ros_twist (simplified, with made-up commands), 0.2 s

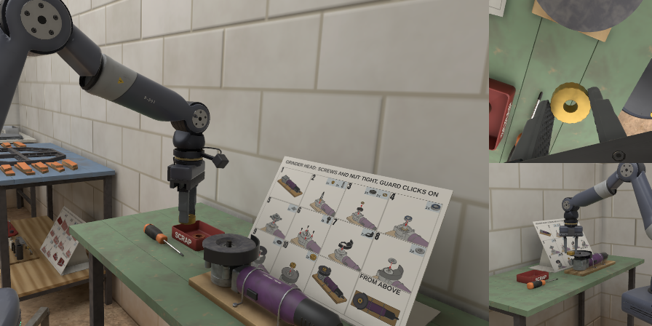R 499 200 140, 1 1 -100, -48 -88 -1, 38. Camera 348 -617 411, 32 93 -17, 95 -32 6

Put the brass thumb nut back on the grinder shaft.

twist: {linear: {x: 0.135, y: -0.180, z: 0.014}, angular: {x: -0.04, y: 0.01, z: 0.73}}
gripper: {position: 0.000}
